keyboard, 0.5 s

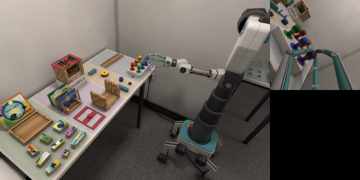R 128 692 1143, -97 -2 23, 21 -50 84, 21, tips 0 -20 201, 7 4 201, -19 13 200. Base. Camera 1595, 3 68 74, 100 -4 0

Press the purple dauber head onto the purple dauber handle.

> f6 z3 thumb 0 23 -11 index -30 -18 -19 middle 27 -12 -13
